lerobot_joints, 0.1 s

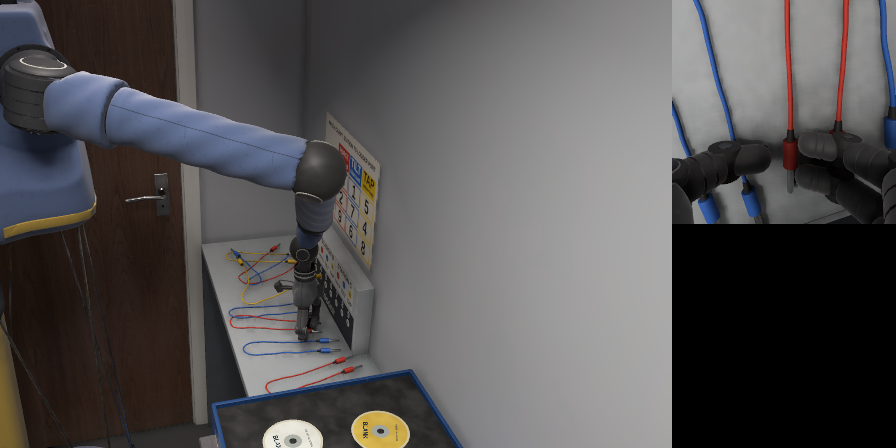R joints 80 39 -124 99 -52 -17 96, 671 -273 9, 5 -4 -100, 62 78 0, 20, tips 0 -22 159, 15 21 159, -15 21 160. Torso joints 945. Base. Camera -65 -1661 1144, 45 77 -45, 88 -48 6
{"j1.pos": 80.4, "j2.pos": 39.2, "j3.pos": -123.9, "j4.pos": 99.2, "j5.pos": -51.6, "j6.pos": -17.3, "j7.pos": 96.2, "grip.pos": 13, "thumb_x.pos": 0.0, "thumb_y.pos": -22.2, "thumb_z.pos": 158.5, "index_x.pos": 15.2, "index_y.pos": 20.8, "index_z.pos": 159.2, "middle_x.pos": -15.2, "middle_y.pos": 20.6, "middle_z.pos": 160.4, "t1.pos": 945.3, "forward.pos": 0.0, "left.pos": 0.0, "turn_left.pos": 0.0}

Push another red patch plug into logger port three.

{"j1.pos": 79.6, "j2.pos": 39.0, "j3.pos": -123.7, "j4.pos": 98.6, "j5.pos": -52.1, "j6.pos": -17.8, "j7.pos": 98.6, "grip.pos": 13, "thumb_x.pos": 0.0, "thumb_y.pos": -21.9, "thumb_z.pos": 159.0, "index_x.pos": 15.2, "index_y.pos": 20.3, "index_z.pos": 160.3, "middle_x.pos": -15.2, "middle_y.pos": 20.6, "middle_z.pos": 160.4, "t1.pos": 944.7, "forward.pos": 0.0, "left.pos": 0.1, "turn_left.pos": 0.0}
